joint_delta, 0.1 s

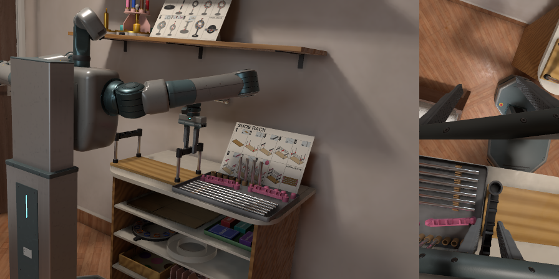R joints 107 45 -113 121 -85 74 76, 511 -217 156, -1 0 -100, 5 100 0, 37. L joints 93 84 -75 122 -80 104 -118, 419 481 260, 0 0 -100, 39 -92 0, 128. Torso joints 665. Base. Camera -956 -1132 602, 85 47 -22, 50 -86 8

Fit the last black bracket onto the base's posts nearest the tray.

R499500499501498499501505 L500500500500501501500500 B500500500
